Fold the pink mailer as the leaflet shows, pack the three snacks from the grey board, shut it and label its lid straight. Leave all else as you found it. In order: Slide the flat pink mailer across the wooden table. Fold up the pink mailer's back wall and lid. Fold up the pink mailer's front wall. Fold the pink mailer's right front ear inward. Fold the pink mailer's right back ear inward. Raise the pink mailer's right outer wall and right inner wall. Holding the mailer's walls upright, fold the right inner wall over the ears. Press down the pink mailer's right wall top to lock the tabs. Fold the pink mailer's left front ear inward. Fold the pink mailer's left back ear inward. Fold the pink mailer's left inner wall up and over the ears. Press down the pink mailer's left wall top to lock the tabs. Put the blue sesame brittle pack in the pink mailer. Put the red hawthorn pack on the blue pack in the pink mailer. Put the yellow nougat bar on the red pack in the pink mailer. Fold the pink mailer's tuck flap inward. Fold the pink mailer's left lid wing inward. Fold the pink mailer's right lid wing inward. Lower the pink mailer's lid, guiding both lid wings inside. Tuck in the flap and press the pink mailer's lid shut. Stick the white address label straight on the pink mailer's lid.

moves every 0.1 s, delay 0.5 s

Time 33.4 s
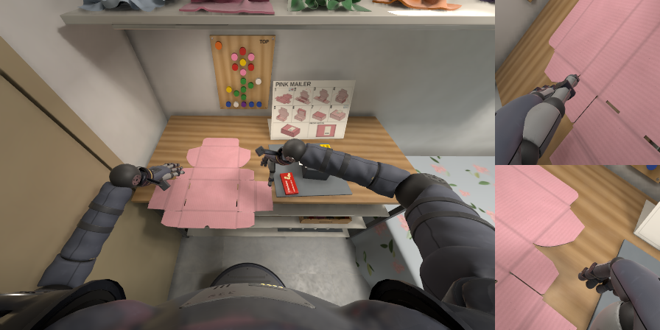C552 R526644353475594476491522597096t515481619i521602625m504601625r487601621l472601604e608586296 L424648337491599495469492405028t557396574i526360601m504347602r483355597l461379588e397614243 E500553

R504497510493511514500t500512500i500495500m500495500r500495500e504501496 L504502490502518496500
R504498510493511514500t500513500i500495500m500496500r500496500 L506504491502518495500
R503499510493512513500t500513500i500497500 L508506491503518494500t501500500
R502499511493512513500t500513500 L511510491504517493500
R501499510493512514500t500507500i500495500m500497500 L515514492506515491500
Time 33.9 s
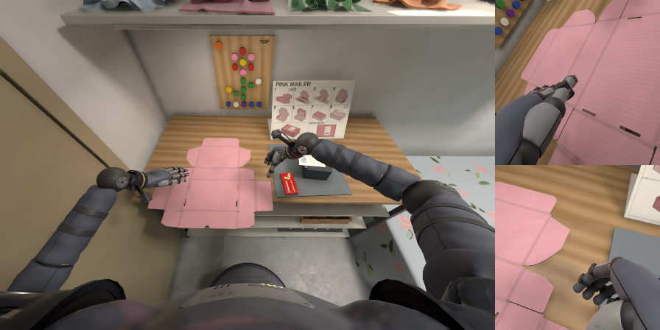C552 R528641359447580473505534594072t515496624i521583625m504582625r488582621l473582610e611587292 L426649332495600499438496422027t554396574i526360601m504347602r483355597l461379588e390608240 E500553

R501500510493512514500t500503500i500499500m500499500 L520521495508509488500t497499500
R500501509493511514500t500506500i500497500m500498500 L525527498509502485500t496499500
R499501509493511514500t500502500i500502500m500501500 L528531499510499484500t497499500
R499502509492512513500 L528532500510498484500t502501500
R498502510493512513500 L524533500509498486500t502501500
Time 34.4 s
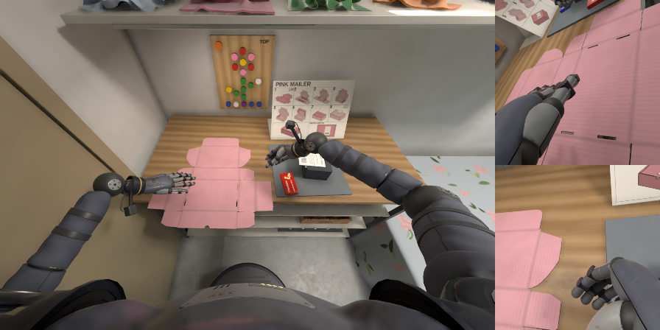C552 R529639365423560478514549586049t515514624i521577625m504578625r488578621l473580609e612590290 L432653328508599506417510446028t557397574i526360601m504347602r483355597l461379588e390608238 E500553

R498503510493511513500 L519532500508499489500
R497504509493511514500 L512527500505499494500
R496504509493512514500 L505521500
R496504509493512513500 L501518500500500500500
R496503509493512513500 L500516500501500500500
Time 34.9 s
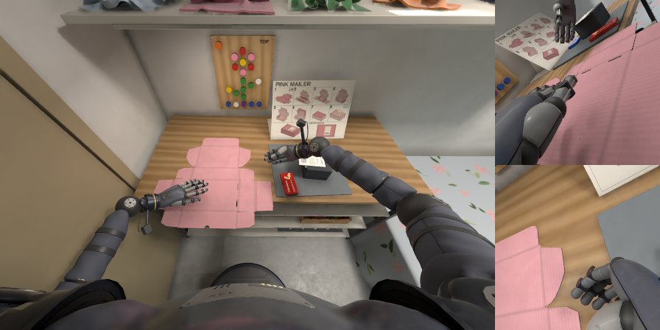C552 R528639371407536490517564575046t515517624i521578625m504577625r488578621l473580609e609596288 L447669328536591523424542450028t555396574i526360601m504347602r483355597l461379588e406620231 E500553

R496504509493512514500 L500511502505500500500
R495504509493512514500 L500507503509500500500t501500500i500498497
R495504510492511513500 L500507505512500501500l499499498
R494505510492511513500 L499506507515500501500i501498497
R495504510493512514500 L500506508516500501500t499500500i501498497l500499498
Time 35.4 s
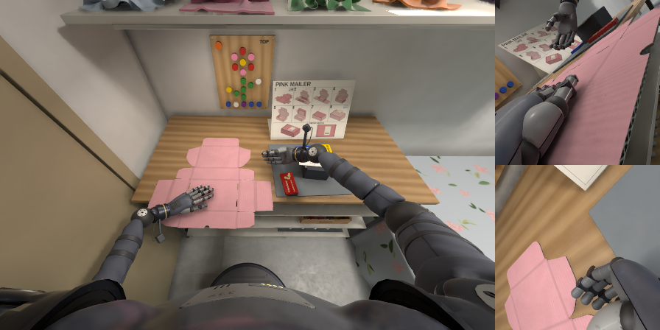C552 R526640377401511508514577562046t515516624i521578625m504578625r488578621l473580609e605602285 L450680329541587528427549452029t555396574i526358599m504347602r483355597l461379588e415625233 E500553

R494505508493511513500 L500505508515500501500i501498497l500499498
R497503506496507508500 L500505506511500501500i501499496l500499497
L500505505508500501500t498499501
hold
Li500500499l499501499
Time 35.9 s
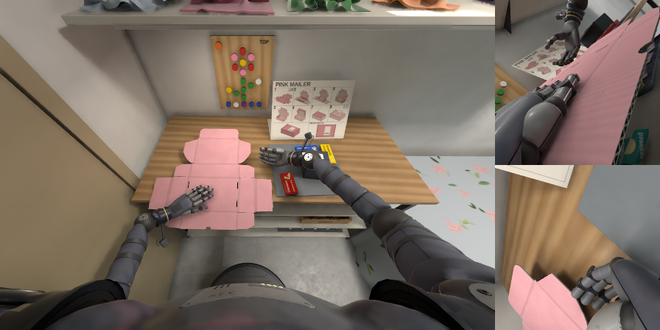C552 R523641382405488530504587549046t515516624i521578625m504578625r488578621l473580609e598609283 L450680332542577548428560466029t557396574i526357598m504347602r483355597l460378586e422628233 E500553

Lt500500501i500499501r500502502l500503502
Lm501502502r501502503l500501501
R497500502 Li500501502m502502502r501503503
R485499505e495496509 Lm502502502r501503503l500500501
R471498508e487495515 Lt501500500m502502503r501503503l500501502
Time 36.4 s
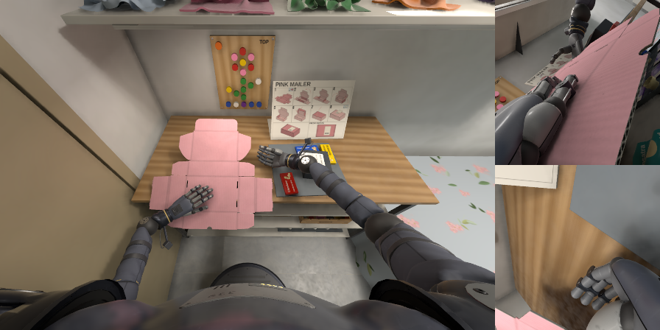C552 R523641384408482536501589546046t515516624i521578625m504578625r488578621l473580609e596611283 L450680334542570558428564474030t555396574i527356594m503345601r482354596l460376583e425629234 E500553

R465498510e481496516 Lt500500501i500501501
R466498510e479497515 Lr501503503l500501502
R469497508e481497514 Lt499500500i499501502r501503504
R472497507e482497512 Lm501501501l500501502
R473498507 Lm500501501l500500501
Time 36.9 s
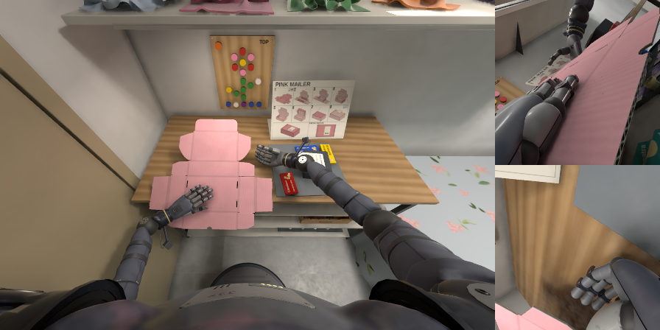C552 R516641386408482536501589546046t515516624i521578625m504578625r488578621l473580609e593610286 L450680334542570558428564474030t556396575i527356596m504346601r482354596l460377583e425629234 E500553

R474498506 Ll500501501
R484499502502500500500 L500505499494500501500t501500500m499502501l500501501
R495500497504499500500 L500505496488500501500i499500500
R501501495505499501500 L499505495484500501500t501500500i500500499r499503503l500501502
R501500495506499501500i500499500 L499504494483500501500i501500500m500503503
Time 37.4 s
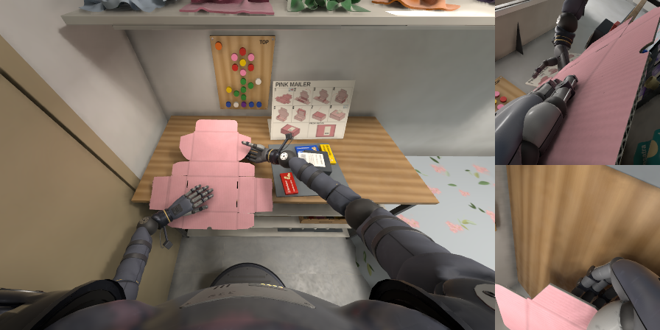C552 R500639389408482536501589546046t515516624i521578625m504578625r488578621l473580609e582608293 L450680334542570558428564474029t554396574i527357597m506346602r483355597l460377585e425629234 E500553

R500500495506499502500 L499504494484500501500t501501500m500502503
R500499495506499502500 L499504495484500501500t502501500l500501501
R499499494506500501500i500498500 L499504495486500502500t501501500
R499499495506500501500i500497500 L500504496490500502500t500500501m499502503l500502502
R500500497m500498500 L500504497493499501500i499500500l500502502
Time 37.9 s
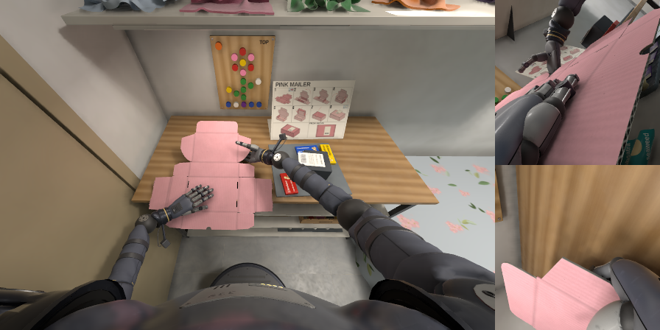C552 R496638388408479533499585553047t515516624i521579625m504578625r488578621l473580609e579611291 L450680331542580543428558463029t556396574i526356596m505347601r482355597l460376584e420627233 E500553

Lm499503504r500505505l500503503
Lt499499500r500505506l500504504
Ri500497500 Lm498502503
Rm499498500r500499500 Lm498502502r499505506l500504504
Lt501500500m498501501
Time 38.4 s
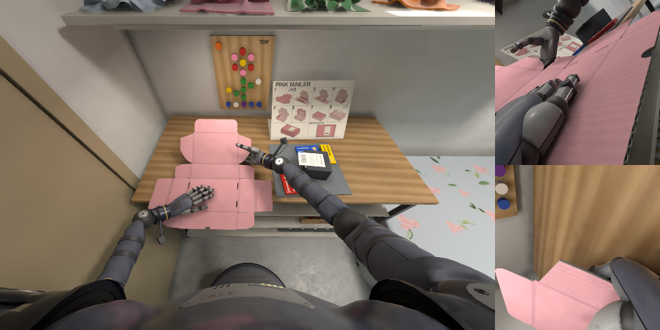C552 R496638385408474530497579561047t515516624i521578626m504579625r488579621l473580609e577616286 L450680329542586529428551453031t557397575i527356597m505346601r483354596l460376583e416625233 E500553

R499496495504498500500t500491500i500507500m499507500r500508500l500508500 Lt500500499m499502502l500504504
R499490487511496501500t500483500i500518499m500517499r500514500l500513499 L499505499l500504504
R500486480516495502500t500479500i500529497m500522500r500520500l500518496 Lt497499500
R500484478518494502500t500482499i500526496m501529497r500519500l499513495 Lt493497500r499505505l500504505
R500485479518494502500t500486499i500514498m501524497r500514500l500511494 Lt495498500
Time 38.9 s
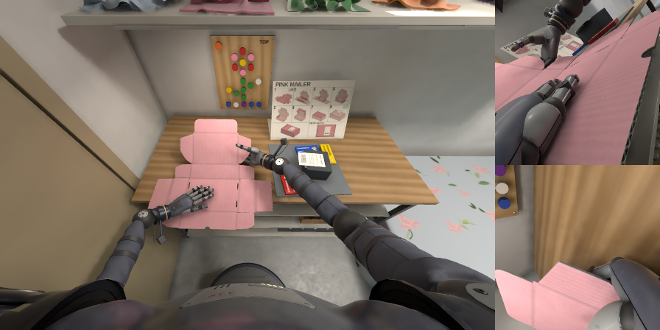C552 R496638385408474530497580561046t515516624i521577626m504578626r488578621l473580609e577616286 L450680329542586529428551453030t556396575i526356597m504346602r483355597l460377584e416625233 E500553

R500488479517493501500i500501500m501511498l500509494 Lt499500500r499506505
R500490479517492500500i500496502m500497501r500504500l500509495 Ll500504504
R501490480517491499500m500492502r500501500 Lt504501500l500504504
R501492480516491498500i500497501m500493502 Lt503501500r498504505
R501493480516491498500i500496501l500499500 Lt501500500m499502501
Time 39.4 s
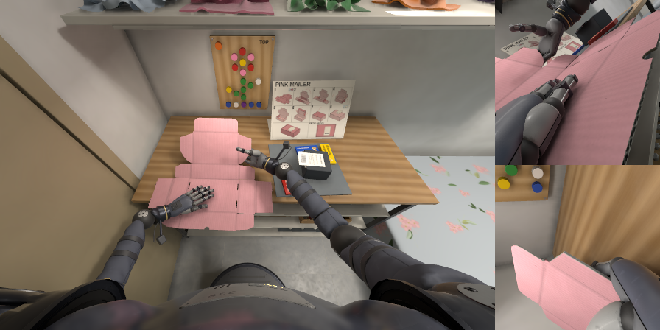C552 R496631375407466513489560579096t515492624i521610622m504611624r487603622l472600604e574623276 L450680329542586529428551454028t552395574i526356597m504346602r483355597l460377584e415625233 E500553

R501495480516490497500l500497502 Lt501501501r498504505l500503504
R502498481515490497500i500497501l500497502 Lr498505506
R503499481515490496500 Lm499503503
R502499481515490496500i500497501l500498502 Lr498505505l500503503
R502500482515490495500 Lm500503503
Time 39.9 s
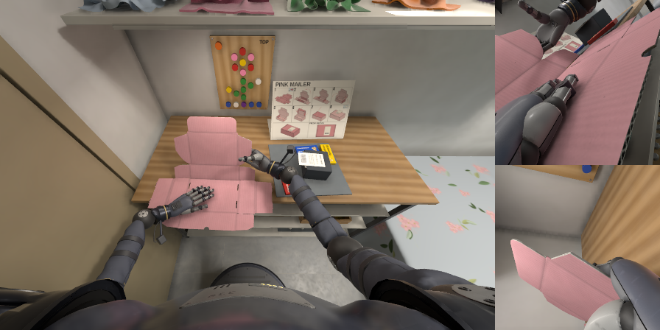C552 R497626363406468487476534591096t515488623i521606624m504607625r487606622l472608599e572625271 L450680329542586529427551453029t555396574i526356597m504347602r483355597l460377585e415625233 E500553

R503501483515490495500m499498500e510496506 Lm500503503
R502503486515490493500 Lr497503503l499502502
R502506490515491492500i500497500
R501509492514492491500i499496501 Lt500500499m500502503l499501501
R501509493514493490500i499494501 L498506500498500501500
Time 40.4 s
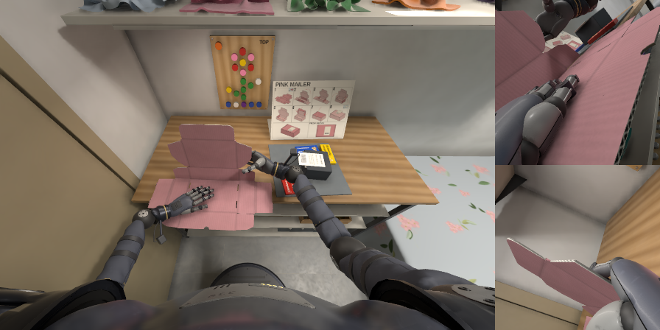C552 R499626351409482463461510592096t515488623i521605624m504607625r487606622l472604602e575625271 L450680329541586529427550453029t556396575i526356597m504348603r483356599l460378587e415625233 E500553

R501509493514493490500i499492502 Lr498502502
R500509494514493490500i499491503m501500500 Lt499499500m500500501l499501501
R500509493514493490500i499491503 Lt501500500m500499500l499501500
R500509493514493489500i499492502 L499505499t499500500l499500500
R500509493514493489500i499496500m500501500 Lt500500501
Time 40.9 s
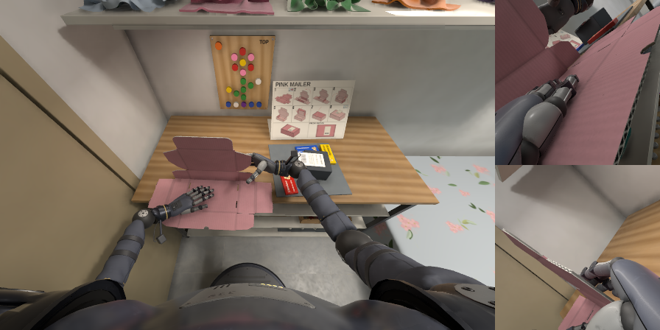C552 R500630345415508448447492584096t515488623i521603624m503606625r487606622l472603603e579622275 L450680329542587528427550453029t555396574i526356597m504348603r482356599l460378586e415625233 E500553

R500509494514493490500i500499500 Lt501501501r499502502l500501501
R500509495515493491500 Lt501500501r500502503
R500510497515493490500i500501500 Lt501500500m500501500
R499510498515494490500i499498500
R499510500515494491500i499499500 L499505500t502501500r500504504
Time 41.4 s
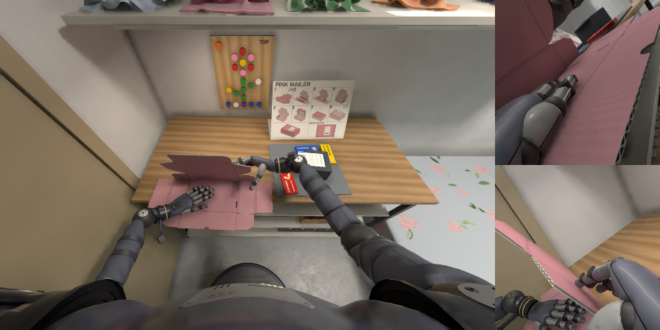C552 R501635341427538444434482573096t515488623i520595627m504606625r487606622l472603603e583619278 L450680329541587528427550453029t554395574i526356597m504346602r481355598l460377585e415625233 E500553

R499510500515494491500i499498500 Lm500500499r500505504l501501502
R499511500515494491500i500499500 Lt501501501m500499498r500504503
R499510500515494491500 Lt499500501m500499498r500501501l500500501
R499510500515494490500i500498501 Lm499499497r500501501
R499510500515494490500i500497501 Lm499499497r500501501l500502501
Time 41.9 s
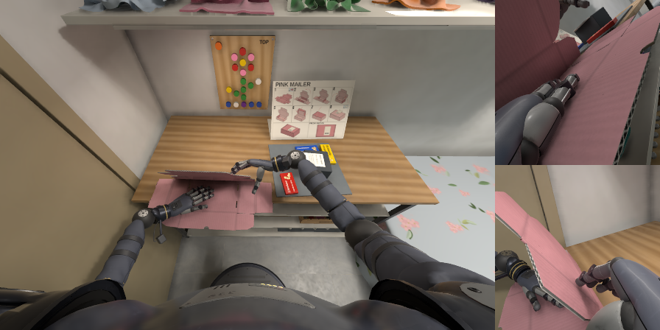C552 R501641339442565451423476559096t515488623i520597626m504606625r487606622l472603603e585617281 L450680329541587528427550453029t557396574i526356597m504347603r482356599l460378585e415625233 E500553

R498510500515493490500i500496501 Lt500500499m500499497r500501501l501503503
R498509501514493490500 Lt500500499m500498496l501502502
R499509502513492489500i500496501 Lt499500500m500497494r500502502l500500499
R499509501512492489500i500496501 Lm499496493r500501502
R499510500512491488500 Lm499496492l499500499
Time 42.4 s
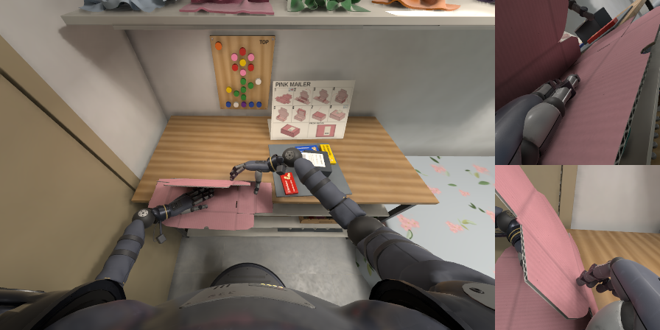C552 R502647339460586467413476543096t515488623i520599626m504606625r487606622l472603603e586615282 L450680329541587528427550453030t557397575i526356597m504347603r482356598l460378586e415625233 E500553

R498510498511490488500i501498500 Lm499496492r500501502l499501501
R498513496509489487500i501498500 Lt501500500m500499498r500501501l499500501
R498514495506491489500 Lm500503504l500500501
Lt500500501m500504507r500501500l500499500
Lt500500501r500500499
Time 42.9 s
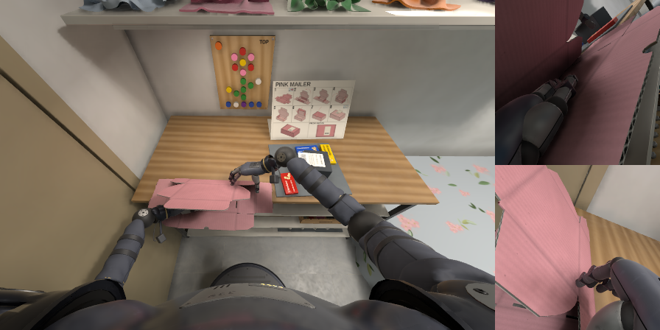C552 R502652341482597486404486524096t515488623i520597626m504606625r487606622l472603603e587613286 L450680329541587527427549452030t554396574i526356597m504344600r482355597l461377585e415625233 E500553

Ri504494502
Ri504493502 Lt501501500r500501501l500499499
Ri504491502 Lr500500501l500499498
Ri505490502 Lt501501500
Ri505489503
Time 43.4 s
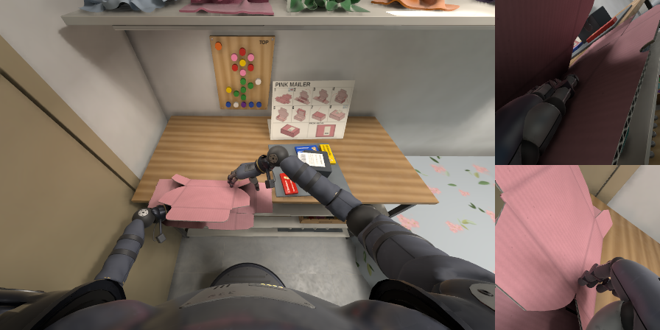C552 R502653341493600495401494513096t515488623i518601625m504606625r487606622l472603603e586611288 L450680329541587527427549452030t556396574i526356597m504346601r482356597l460377585e414625234 E500553

R510505497498501497500i505488503 Lt500500501l500499499
R529496500498507499500i505489503e526496491 Lr500500499l500499499
R545489502500511500500i504490502 Lr500500499
R552486500502512500500 Lt500501500i501500500m500501501r500501501l499500499
R550486496504512500500i501498500 Lt501501500r500502502
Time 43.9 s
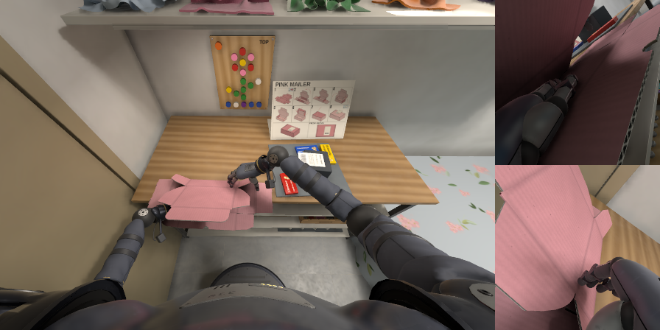C552 R502653341493600495401493513096t515488623i519600625m504606625r487606622l472603603e586611288 L450680329541587526427549452030t554396574i526356597m504346602r482355597l460377586e414625234 E500553

R544487492505512501500i498508498 Lt501500500r500502502l499501501
R530491484506513503500i497512497 Li500501501r499502503l499501500
R511495476506514506500i497512497 Lt502500500m500501501r499502503l499501500
R497499469505514508500 Lt499500500l499501499
R491500467505514509500i499504499 Ll499500499
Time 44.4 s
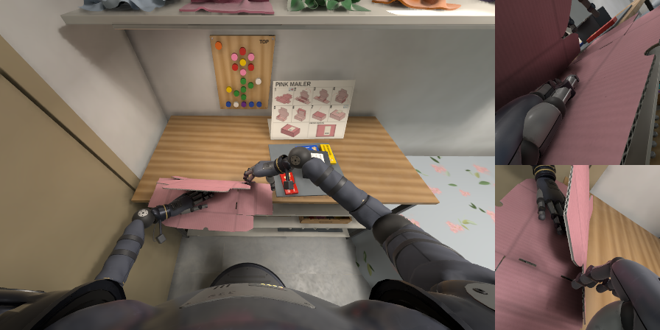C552 R523647340491600500405491531096t515488623i525591628m504607625r487606622l472603603e604608278 L450680329541587527427549453030t555396574i527356596m504346601r483354596l460376584e415625233 E500553

R490500467505514509500 Ll500500498
R490500466505514509500 Lt494498500l500499497
R492500474504511507500 L499495501498501502500l500498496
R496501488502506503500 L498476503498503504500l499498495
L498466506497506506500r501500500l500497496
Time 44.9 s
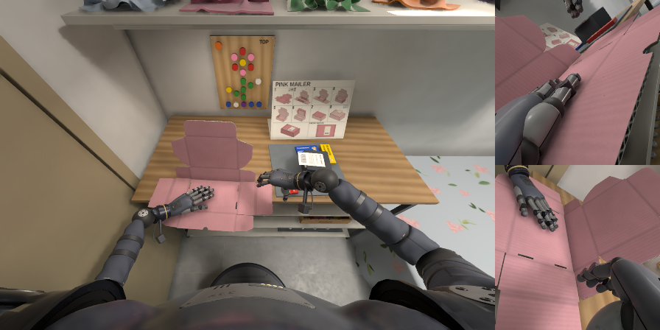C552 R529645327481597514418477552096t515488623i521605624m504607625r487606622l472603603e616609255 L450680329541587528427549453031t558397574i527357597m504346602r482355597l460377586e415625233 E500553

R500501501 L498472508496510509500l500498498
L498480509496512511500t503501500r500499499
L497482510496512512500t502500500l500499498
L497484510496512512500t503501500l500500499
L498484510496512512500l500501501
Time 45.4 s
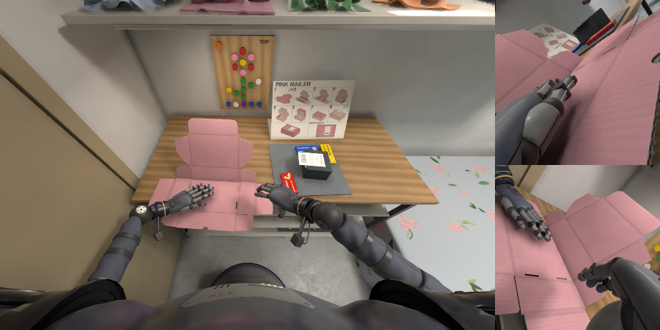C552 R526644316475594523430466563096t515488623i521606624m504607625r487606622l472603603e614614238 L450672329537590524422544455029t553395574i527357597m504347602r482356599l460377585e409622234 E500553

L498484509495512512500l500502502
L498484509495512512500
L497484509496512512500l500501501
L497485509496512512500
L498488507497509510500
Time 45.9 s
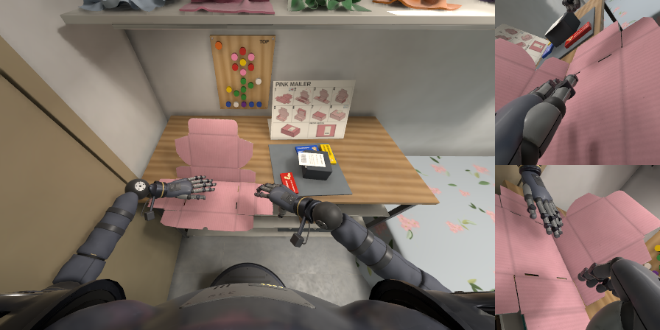C552 R526644316475594523430466563096t515488623i521606624m504607625r487606622l472603603e614614238 L448663334520597510407522472029t555396574i527357597m504347602r482355598l460376583e400616249 E500553

L500494504498505505500
hold
hold
hold
hold
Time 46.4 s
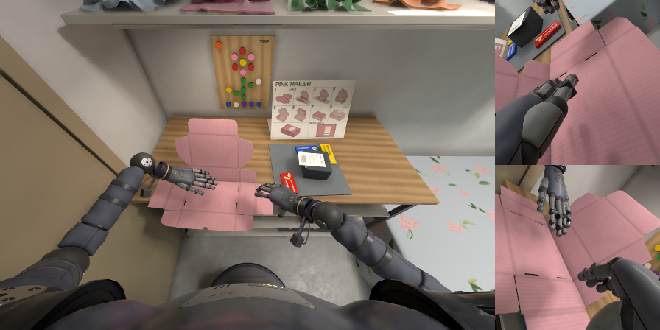C552 R526644316475594523430466563096t515488623i521606624m504607625r487606622l472603603e614614238 L446655338499600501400499491029t555396574i527357597m504347602r482355598l460377585e399610265 E500553

L500500500
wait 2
Lt504502501
Lt524521509i498504503m500503502r501501500
Lt530553526i496509507m500507504r502503502l502499500
Lt510586538i495509507m500517506r504509505l505499500
Lt466604534i496509507m499518504r504509504l508499499
Lt432593511i498506504m499511501r503510504l507499499
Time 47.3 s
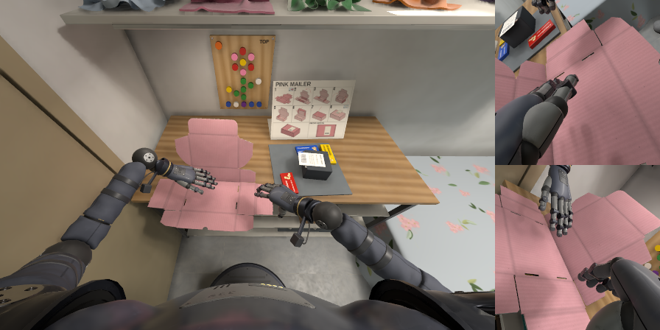C552 R526644316475594523430466563096t515488623i521606624m504607625r487606622l472603603e614614238 L446654338498600500400498493030t556396574i527357597m504347602r482355598l460377585e399610266 E500553

Lt443559494m500504499
Lt469528489m500503499l502499499
Lt489511493m500503500
Lt500504496
Lt496501497
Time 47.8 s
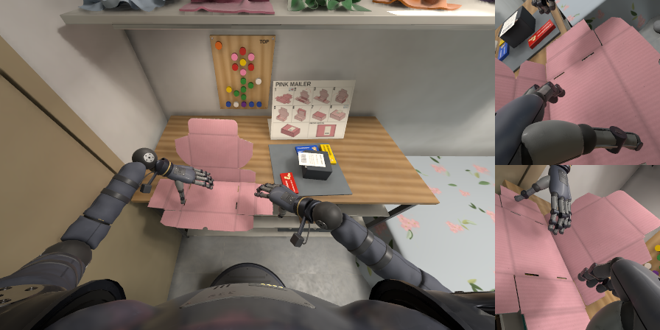C552 R526644316475594523430466563096t515488623i521606624m504607625r487606622l472603603e614614238 L446654338498600500400498493096t549507619i521369606m504367609r487366603l467376584e399610266 E500553

R498503494502498503500t500513501i500494501m500493500r500493500l500494503 L500506501500502500500
R493511482506495508500t500517501i500490501m500488500r500488500l500490505 L500519505500507500500t497500499
R489518473508493512500t500516501m500488500r500489500l500490505 L501526506500509500500
R487520470509492514500t500514500i500487500m500488500r500489500l500488503 L501524504500506500500
R487520471510492515500t500507500i500487500m500488500r500489500l500489502 L500519502500503500500
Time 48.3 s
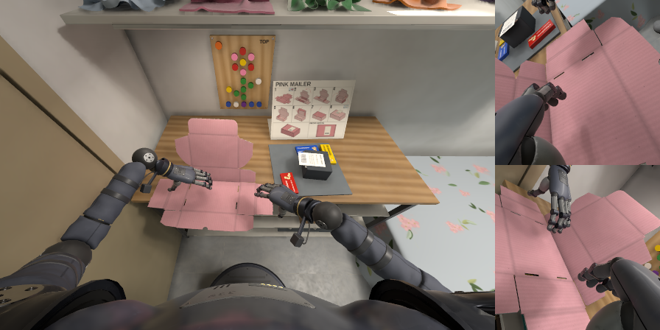C552 R526644316475594523430466563096t515488623i521606624m504607625r487606622l472603603e614614238 L446654338498600500400498493096t518536607i521370607m504370608r487369604l469375583e399610266 E500553

R488520472509492515500t500507500i500487500m500488500r500489500l500494500 L500516501
R488520473509493514500t500506500i500498500m500499500r500494500l500501500 L500512500
R486520475509494514500t501517499i500495501m500499500r500496500l500501500
R479518478509495515500t500501500i500498500m500499500r500497500l500498500 Lt501500500
R469514486510497516500t500510499i500491500m500493500l500497500 Lm499502503
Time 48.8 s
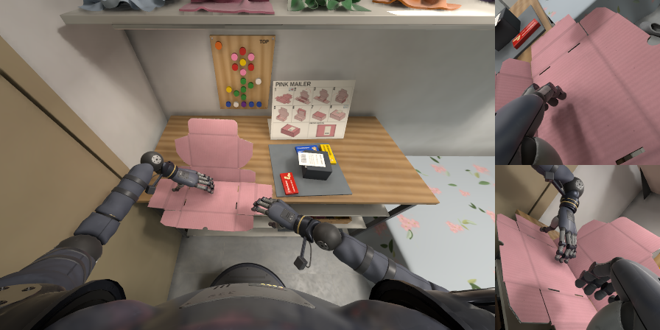C552 R519652304453583531432444547064t515510624i521589625m504589625r487590622l473585609e621607234 L446666340498600500400498503096t515536606i521370607m504370608r487369604l469375583e403611270 E500553

R460510494509501516500t499492501i500498500m500495500
R455508500509504515500 Lm499503504
R456507507508505514500i500502500 Lt501499501
R461505516506505512500t500497500
R470503523505505508500 Lm499504504
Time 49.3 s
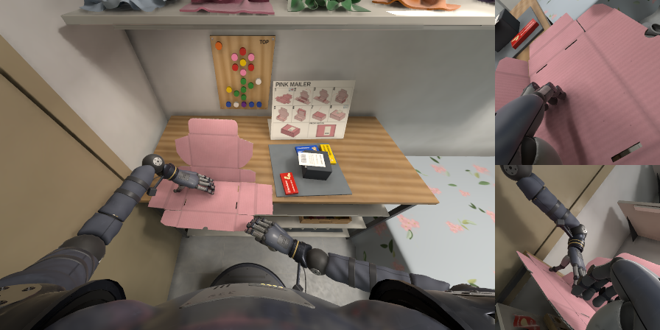C552 R508662292430560539447420529048t515519624i521580625m504583625r488582622l473583609e617611243 L446667341501600501400501504096t515537605i521370607m504368606r487369604l469375583e404612270 E500553

R480501528503504505500
R489500525 Lm499505504
R496500515500501500500 Lt501499502m499505504
R500500504500501500500
hold
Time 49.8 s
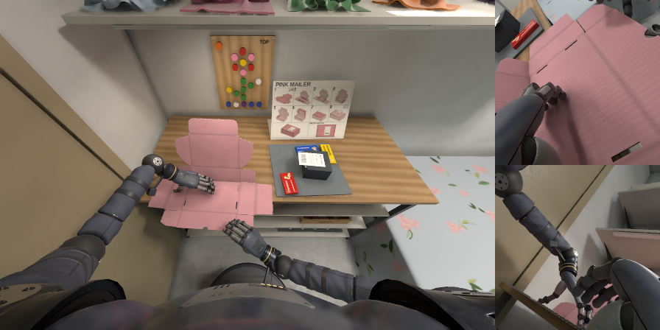C552 R486664298422536552470407520051t515514625i521580625m504580625r488581622l472583609e593626245 L446667341501600501400501504096t515537605i521370607m504368607r487369604l469375583e404612270 E500553

L500507499m498506504
R499495501499498498500 Lm499506505
R499484502497494495500e518491510
R498476503495491492500e526487515 Lt500499501
R497476505493491489500e525487515 Lm498507505
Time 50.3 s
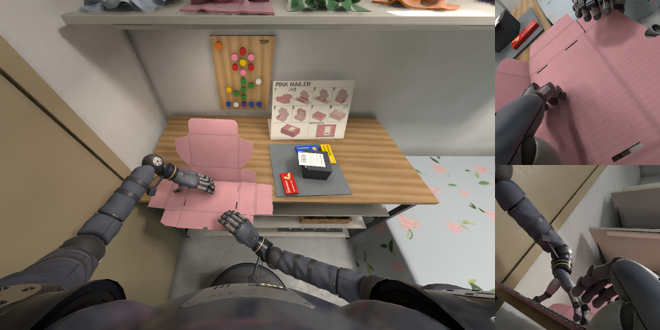C552 R483663304423533554472406519051t515514625i521580625m504580625r488581622l472583609e588628248 L446667341501600501400501504096t515537606i521370607m504368607r487369604l469375583e404612270 E500553

R495479507492492486500e519488514
R494482508492494484500 Lm498508505
R494485510492497484500t500504500 Lm499508505
R494488513492500484500t499505500
R494489514492503484500 Lt499499500m502509505
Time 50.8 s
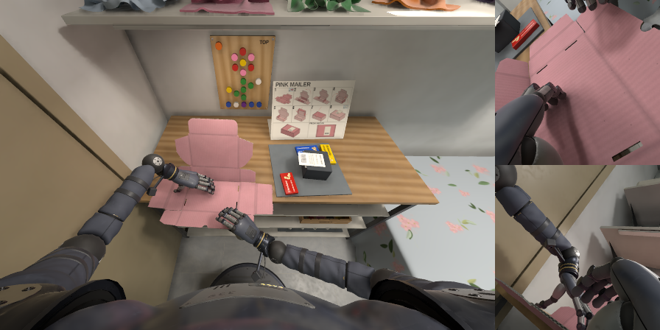C552 R482656305422546543460411522054t515511625i521580625m504580625r488581622l472583609e596623253 L446667341501600501400501504096t516537606i521370607m504368608r487369604l469375583e404612270 E500553

R496491515492507485500t498506499
R497493516492510485500t498506499 Lm503509505
R498495517492511486500t498506499 Lt499498501m503509505
R499496518492512487500t497506500
R500498517492513489500 Lm504510505
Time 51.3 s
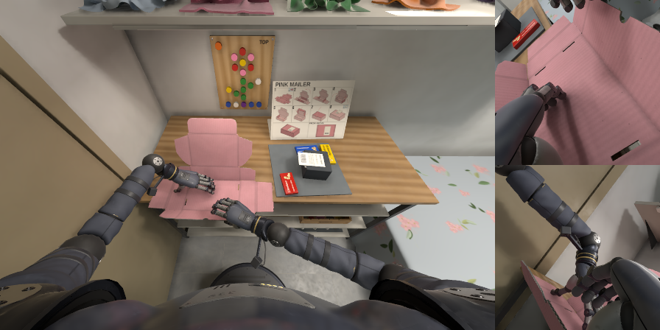C552 R480650309438572531436430533054t516511625i521580625m504580625r488581622l472583609e596624251 L446667341501600501400501503096t516537606i521370607m502368608r487369604l469375583e404612270 E500553

R500500516492515490500t496506500e464505496
R501501516492516491500t495506500e474503507 Lm505511505
R501501517493515492500e479502514
R500502517493515492500t494505499e482500519 Lm506511506
R501504518492516493500t494504499e485499524
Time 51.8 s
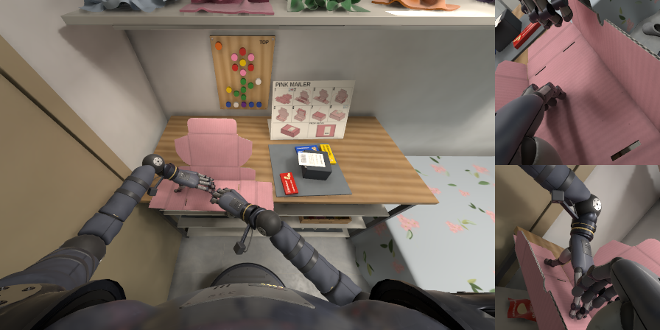C552 R480648317463588529432453556052t517513624i521580625m504580625r488581622l472583609e573632238 L446667341501600501400501503096t516536606i521370607m502368607r487369604l469375583e404612270 E500553

R502506519492516493500t493503499e488497527 Lt499499502
R503508520493514494500e492496529 Lm505511506
R503511522495512496500e496495528 Lt498499501
R504509514499510498500t494502499e500498514
R505501495505510501500e502503488
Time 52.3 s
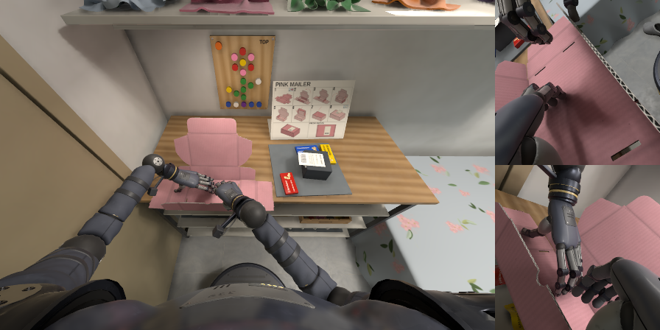C552 R482649325483596522447472580050t517515624i521580625m504580625r488581622l472583609e561632245 L446667342501600501400501502096t515536606i521370607m503369607r487369604l469375583e404612270 E500553

R506497478509509502500t495502500e506505468
R508500471510506503500t497501500e513504462
R508504470511502503500t499500500e520502462
R508508471511499503500e526500464 Lm503510506
R506509477509497503500t501499500 Lt500499501
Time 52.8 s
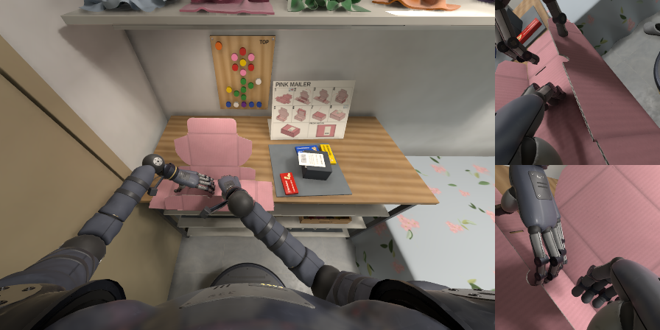C552 R484651330492598520466478592050t513516624i521580625m504580625r488581622l472583609e558631251 L446667341501600501400501502096t515537606i521370607m505369608r487369604l469375583e404612269 E500553

R502506487t503498501 Lm501510506
Rt504498501 Lm501509506
Lm500508505
hold
Lt500499501m499508505
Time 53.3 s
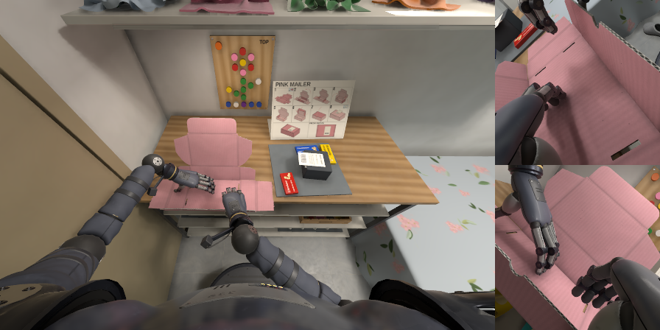C552 R488652317488592538472460587049t511516624i521580625m504580625r488581622l472583609e568632233 L446667342501600501400501502096t514536606i521370607m506371608r487369604l469375583e404612270 E500553

R502501501t500504500i500497500m500497500r500497500l500497500
R513505503498498499500i500498500m500499500r500494500l500495500 Lm498508505
R527509505496496498500t501514498i500493499m500496499 Lm498507505
R535511506496495498500t500502500i500498500m500499500 Lt501499501
R535511506496495498500t501513497i500493499m500495499
R531508508497497499500t499496500i500500501m500498500 Lm498507505
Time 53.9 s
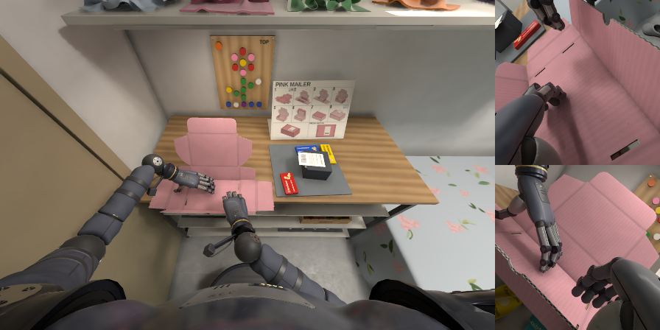C552 R488652316487591539472459587051t515514625i521580625m504580625r488581622l472583609e569632232 L446667341502600501400502503096t514536606i521370607m506371609r487369604l469375583e404612270 E500553

R526505511e527492510
R514503518499496500500t499492502
R502501525499492500500t500496501i500501500 Lm498506504
R494500527500489500500 Lm498506504
R491500525500486499500m500500501
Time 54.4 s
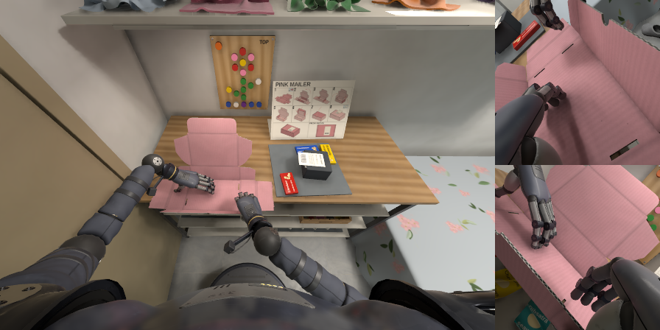C552 R503657318487594532464465587035t516525624i521573625m504575625r488575622l472578609e586629236 L446667341502600501400502504096t515536606i521370607m505371609r487369604l469375583e404612270 E500553

R488499521500483500500t500502500 Lt501500501
R486499518500482500500t500503500 Lm498505504
R484500514500481500500
R482500511499481500500t500504499
R480500509499481501500 Lm497505503
